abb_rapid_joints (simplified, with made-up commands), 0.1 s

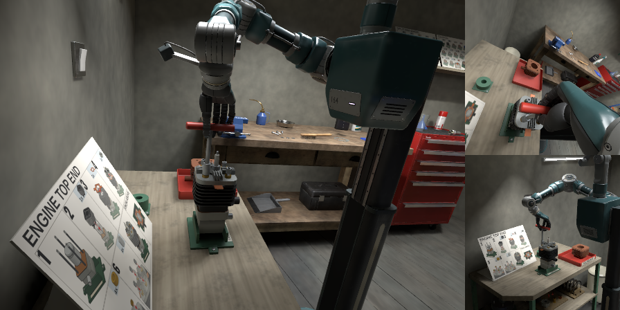R joints 108 3 -114 87 -67 106 4, 468 14 1114, 1 0 -100, -32 -95 0, 1, tips 16 38 124, 21 50 124, 4 59 126, -12 61 122, -30 80 109. Torso joints 818. Base. Camera 574 644 1265, -26 -92 -30, -97 23 12
MoveAbsJ [108.3,3.4,-114.3,86.6,-66.9,106.2,4.4], v10, fine, tool0;
g_MoveTo 1.0;
Set_thumb [16.2,38.5,123.6];
Set_index [20.9,50.3,124.4];
Set_middle [3.8,58.6,126.4];
Set_ring [-12.4,61.2,121.6];
Set_little [-30.4,79.8,109.1];
Set_torso [817.8];
Set_base [0.0,0.0,0.0];

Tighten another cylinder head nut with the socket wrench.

MoveAbsJ [109.3,3.5,-114.0,90.5,-72.3,105.6,-3.8], v200, fine, tool0;
g_MoveTo 0.0;
Set_thumb [22.2,49.5,119.6];
Set_index [20.4,46.9,123.3];
Set_middle [3.8,55.4,124.9];
Set_ring [-12.4,58.2,120.6];
Set_little [-31.4,70.8,109.1];
Set_base [0.0,-0.1,0.0];
